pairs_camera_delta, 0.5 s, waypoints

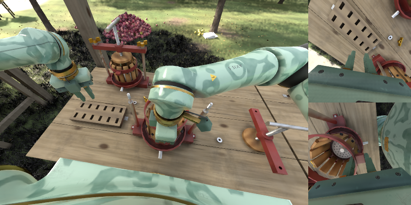R 34 105 355, 0 61 79, -14 78 -61, 29. L -282 -24 445, 0 58 81, 93 -30 21, 26. Base. Head 9 54. Camera 1369, 0 -59 -81

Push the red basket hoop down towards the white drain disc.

R: position x=+1 y=+1 z=+9 rotation rx=+3.4 ry=+0.3 rz=+0.4 grip=-29 | L: position x=+37 y=-14 z=-15 rotation rx=-0.4 ry=+11.1 rz=+15.2 grip=+4 | head pan=-0.1 tilt=+0.0
